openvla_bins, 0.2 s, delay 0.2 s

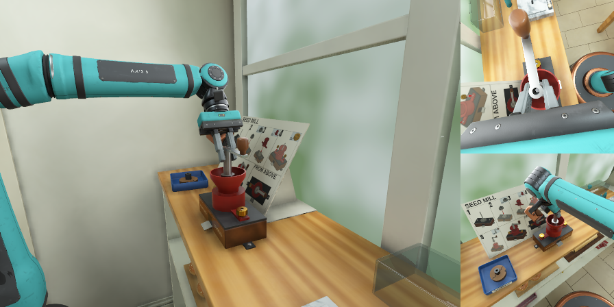R -7 7 622, 22 94 -27, -92 11 -38, 22. Camera 334, -3 -98 -22

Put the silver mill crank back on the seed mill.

128 136 130 128 128 128 24
